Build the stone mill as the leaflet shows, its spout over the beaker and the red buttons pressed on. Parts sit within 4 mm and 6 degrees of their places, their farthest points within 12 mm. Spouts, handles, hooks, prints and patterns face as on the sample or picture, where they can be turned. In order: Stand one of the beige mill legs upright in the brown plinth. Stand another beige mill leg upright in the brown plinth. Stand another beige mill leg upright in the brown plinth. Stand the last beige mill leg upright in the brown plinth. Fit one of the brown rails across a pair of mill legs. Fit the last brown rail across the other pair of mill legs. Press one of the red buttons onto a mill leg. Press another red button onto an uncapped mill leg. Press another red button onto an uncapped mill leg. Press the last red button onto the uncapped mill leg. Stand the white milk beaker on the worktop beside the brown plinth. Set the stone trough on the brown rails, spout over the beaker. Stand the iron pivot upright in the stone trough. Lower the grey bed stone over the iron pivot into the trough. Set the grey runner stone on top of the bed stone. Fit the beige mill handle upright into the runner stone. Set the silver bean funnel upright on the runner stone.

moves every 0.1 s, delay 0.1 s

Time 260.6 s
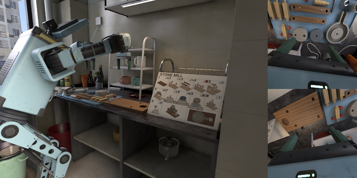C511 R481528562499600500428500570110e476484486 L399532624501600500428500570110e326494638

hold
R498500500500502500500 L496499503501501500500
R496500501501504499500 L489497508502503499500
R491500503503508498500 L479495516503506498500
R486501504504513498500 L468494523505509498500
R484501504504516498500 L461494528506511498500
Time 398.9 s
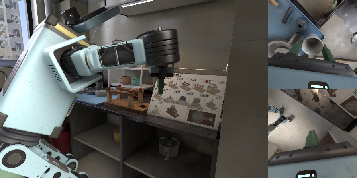C511 R534548441500600500599500513000e521497365 L327571627500600500401500515065e304510554

L531467482499511500500
L538473479499513500500
L542480476500514500500
L544484475500513500500
L545487474499513500500
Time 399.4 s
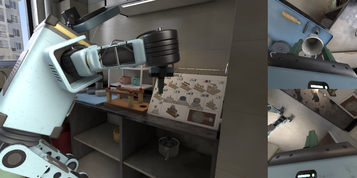C511 R534548441500600500599500513000e521497365 L347557615499600500407499538065e303510553

L546489474499513499500e508503511
L546491474500513499500
L547492474500513500500
L547493473499513500500
L546493474499513499500
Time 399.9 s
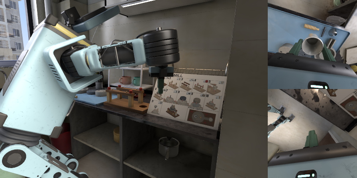C511 R534548441500600500599500513000e521497365 L373552601500600500420500560065e310509561

L546494474500513500500
L546494473500513500500
L547494473499514500500
L547495474499514499500
L546496474500513499500
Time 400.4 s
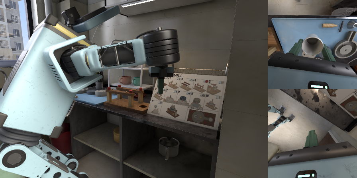C511 R534548441500600500599500513000e521497365 L400549586500600500438500579065e325507573

L546496474500513500500
L547496473500513500500e546493521
L547497473500513500500e547490518
L547497473500513500500
L547497473499513500500
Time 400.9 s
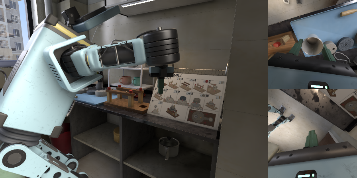C511 R534548441500600500599500513000e521497365 L426547571499600500460499591065e352504584

L547497474499513499500
L546499474500513499500
L546499473500513500500e555494499
L547498473500513500500e555494495
L547498474500513499500e553494491
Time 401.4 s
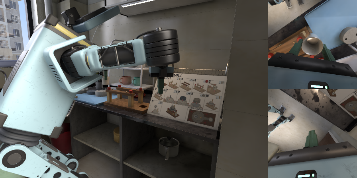C511 R534548441500600500599500513000e521497365 L452546557499600500484500599065e382501585

L547500474500514499500
L547500474500514499500
L547500473500513500500
L547500473500513500500
L547500473500513499500e545496474
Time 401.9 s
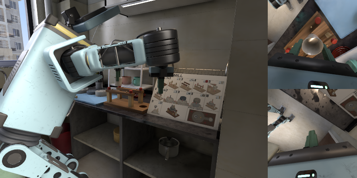C511 R534548441500600500599500513000e521497365 L478546542499600500510500600065e410500575

L546501474500513499500
L543501476500512499500
L526501485500507499500
L508500495
hold
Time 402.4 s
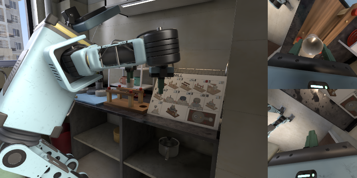C511 R534548441500600500599500513000e521497365 L495546532500600500526500597065e426500563

L499500502
L504500499500501500500
L521501489500506500500
L538503479500511500500
L544507474500513500500
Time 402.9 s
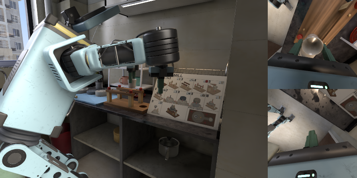C511 R534548441500600500599500513000e521497365 L504547528500600500534500594065e433501556

L541512476500512500500
L530521482500509499500e524507465
L520529488500506499500
L510536495
L504540498
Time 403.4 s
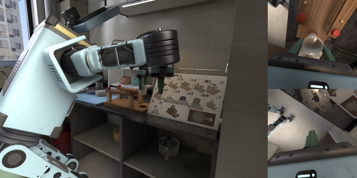C511 R534548441500600500599500513000e521497365 L518561519499600500548501588065e445507539

L501537500
L500531500
L500519500
L500509500
hold
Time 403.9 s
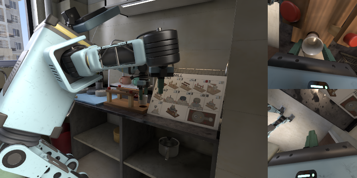C511 R534548441500600500599500513000e521497365 L519575519500600500548500588065e445515538

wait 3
L499500500
hold
L500500500
hold
hold
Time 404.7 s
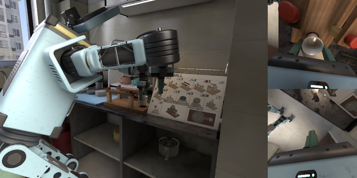C511 R534548441500600500599500513000e521497365 L519575519500600500548500588065e445515539

L500502500
L501505500
L501508501
L501510501501500499500
L500510500
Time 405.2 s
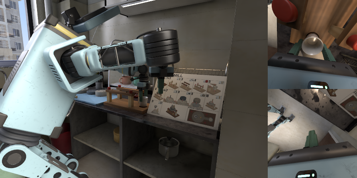C511 R534548441500600500599500513000e521497365 L519578520500600500548499588065e445517538

L500509500e501501498
L500508500
L500508500
L500508500
L500504500
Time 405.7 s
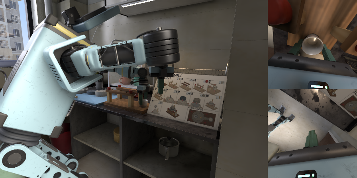C511 R534548441500600500599500513000e521497365 L519583520501600501548499588065e445519537

L500502499
hold
hold
L500500500
hold
hold
hold
L500500500500500500517
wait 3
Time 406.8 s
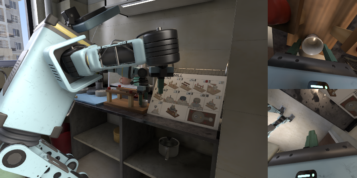C511 R534548441500600500599500513000e521497365 L519583520501600501548499588082e445519537

hold
hold
L500497500
L500493500
L499482501
L497471502
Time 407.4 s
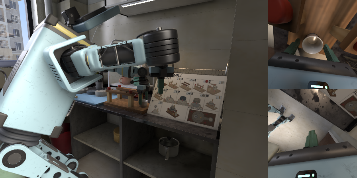C511 R534548441500600500599500513000e521497365 L519579520501600501548499588082e445517538

L494461505
L490455508500499501500
L485453514e489473520
L480456517500499500522e485475525
L475459522500498500500e479477529
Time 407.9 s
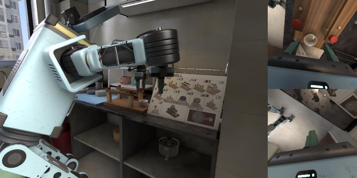C511 R534548441500600500599500513000e521497365 L512555525501600501546499589091e439504549

L471464525
L468468528499498501500
L466473530
L464476532500498501500
L462479533e464489528
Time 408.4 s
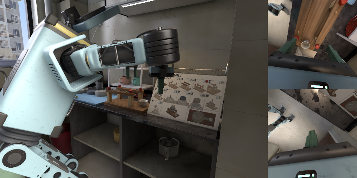C511 R534548441500600500599500513000e521497365 L494538541500600500543499590104e423497566

L461481533500498500500e461489526
L461483534
L461486534500499501500
L461488534500498501500
L461490534e458498516
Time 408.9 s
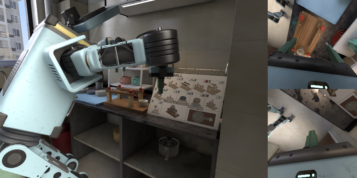C511 R534548441500600500599500513000e521497365 L472529560500600501540499591104e400494579

L460491535500499500500e454491513
L460493536500498500500e455492510
L459494535499498501500e457499508
L459496535e460504506
L460496535500498500500e462505504
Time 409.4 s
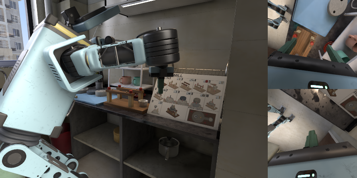C511 R534548441500600500599500513000e521497365 L449525579500600500538500592104e376492584

L460499535e462507502
L460500536500498500500e464506500
L460501536500498501500e466505498
L460502535
L460504535500499500500
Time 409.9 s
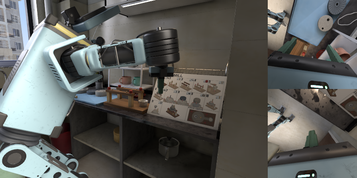C511 R534548441500600500599500513000e521497365 L426526599500600499535500594104e356496584

L460505535501498500500
L459507535501498501500
L459508535500498501500
L461510535500498500500
L461512535
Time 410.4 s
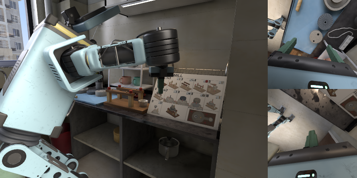C511 R534548441500600500599500513000e521497365 L404530618500600500532500595104e342501581

L461514534500499500500
L464513531500498500500
L477509519
hold
hold
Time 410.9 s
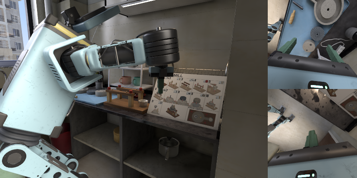C511 R534548441500600500599500513000e521497365 L389535630500600499530501595104e337503579

L501500500
L498501503
L484509514
L470518526500499500500
Re499500500 L464524531500498500500e496501498
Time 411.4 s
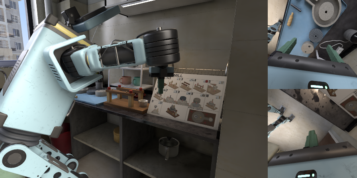C511 R534548441500600500599500513000e521497365 L382539636500600499529501596104e336504579

L465527531500498500500
L468531529501498500500
L471536525
L475541522500498500500
L480544518500498500500
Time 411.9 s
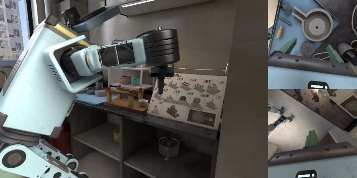C511 R534548441500600500599500513000e521497365 L365558651500600499526501597104e338507580

L486541513
L492534508501499500500
L496522504
L498511502
hold
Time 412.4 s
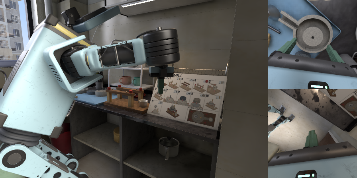C511 R534548441500600500599500513000e521497365 L360573655500600500524500597104e342511581

L500501500
hold
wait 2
L500504500
L500509500
L500516500
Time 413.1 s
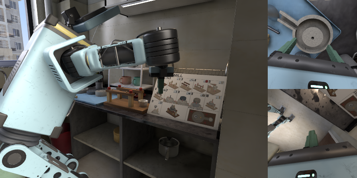C511 R534548441500600500599500513000e521497365 L360575655500600500524500597104e342512581

L500522501
L500524501
L500523500
L500520500
L500515500e507503503
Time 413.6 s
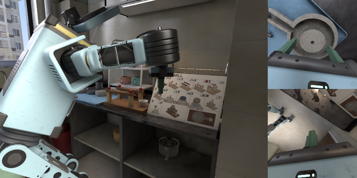C511 R534548441500600500599500513000e521497365 L360586656500600500525500597104e345517582

L500510500
L500505500
hold
hold
hold
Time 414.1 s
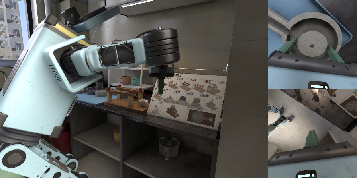C511 R534548441500600500599500512000e521497365 L360590656500600500525500597104e346517582

L500501499499500500460
L500501499499500500460
L500501500499500500460
L500501499499500500460
L500501499499499500490
L500501499499499500490
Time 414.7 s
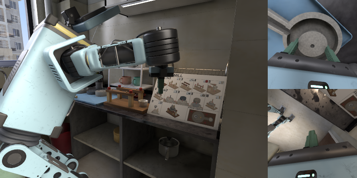C511 R534548441500600500599500513000e521497365 L360590656500600500525500597085e346517582

L500501500499500500490
hold
hold
hold
hold
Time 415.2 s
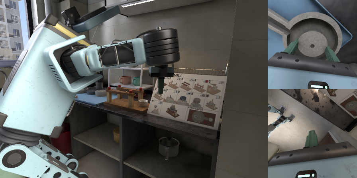C511 R534548441500600500599500513000e521497365 L360590656500600500525500597085e346517582

L500497499
L500491499
L501478498499499500500
L504465497500497500500
L510454492501494500500
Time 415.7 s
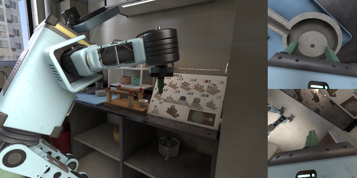C511 R534548442500600500599500513000e521497365 L360585655500600499524501597085e344514582

L517454486500492500500
L526460480500489500500
L533468474500487500500
L537474470500487500500
L539479469499487500500
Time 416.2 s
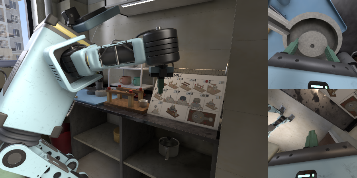C511 R534548441500600500599500512000e521497365 L373566645500600500503500600085e335509578

L540483468499486499500
L542484467500486499500
L541485466500487500500e506495504
L542487466499487500500e511494505
L543488466499487500500e514497505
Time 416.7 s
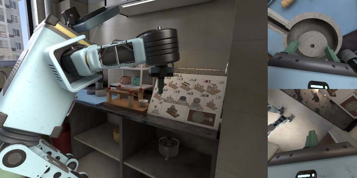C511 R534548441500600500599500513000e521497365 L395560628500600500476500597085e337507579

L542489467499487500500e517496507
L541490467499487500500
L542489466500487499500
L541490466500487499500
L540492467499487500500
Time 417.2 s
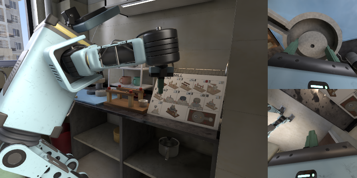C511 R534548441500600500599500513000e521497365 L418556610500600500451500587085e348506583

L541492467499487500500e532495507
L542492466500486500500e532493505
Re500500500 L541492466500486499500e534494504
L540493467499487499500e537496503
L539494468499487500500e538498501
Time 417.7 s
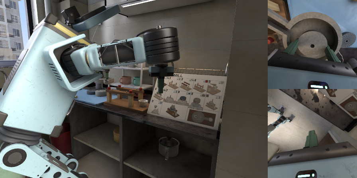C511 R534548441500600500599500513000e521497365 L441554592500600500430500571085e367504586

L541491467500486500500e539495499
L541493467500486499500e542492496
L540495466500487500500e541496494
L541493467500487499500e543495491
L539496467499487500500e541497489
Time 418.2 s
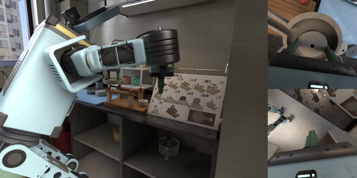C511 R534548441500600500599500513000e521497365 L464552574500600500413500550085e390502583

L540494468500486499500e542496486
L538495469500487499500e540496484
L534495472500489500500e536496483
L527495478500491500500e528498485
L516496486500494499500e515497491
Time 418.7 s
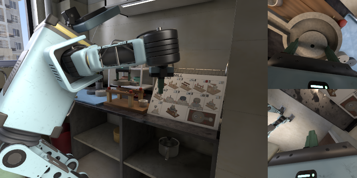C511 R534548441500600500599500513000e521497365 L484552558500600500404500527085e411501574

L507495494e506497496
L502495498e501499499
Le500500500
hold
hold
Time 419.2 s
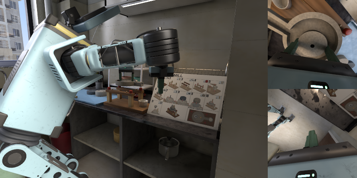C511 R534548441500600500599500513000e521497365 L488552555500600500403500523085e413501573

hold
hold
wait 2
L498497494
L496497487
L494498480499500499500e500497500
